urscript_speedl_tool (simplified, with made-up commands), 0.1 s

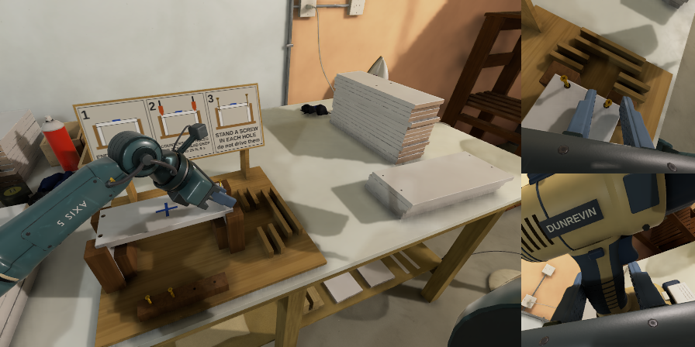R 657 93 459, 47 13 87, 64 62 -44, 50. L -77 355 412, 53 75 39, 60 -1 -80, 31. Base. Head -22 36. Camera 512, 0 58 81, 100 0 0

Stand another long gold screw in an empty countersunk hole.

right: speedl(in_tool([0.000, 0.000, 0.000, 0.00, 0.00, 0.00]), a=5)
right: rq_move(163)
left: speedl(in_tool([0.060, 0.001, -0.067, 0.00, 0.00, 0.00]), a=5)
left: rq_move(184)
set_base([0.000, 0.000, 0.00])
set_head([0.00, 0.00])
